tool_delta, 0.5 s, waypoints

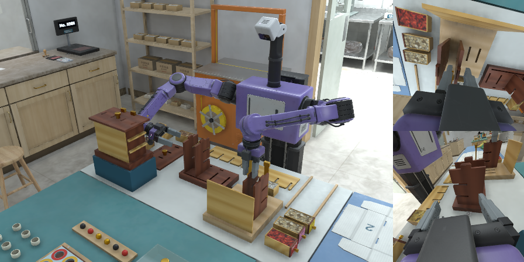R -139 852 1641, 90 25 -35, -36 0 -93, 94. L 187 796 1227, 0 100 0, -79 0 61, 30. Base. Camera 1009, -1 44 90, 100 3 0

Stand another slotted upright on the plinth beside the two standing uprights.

R500500500 L500501517501499500500 B500500500
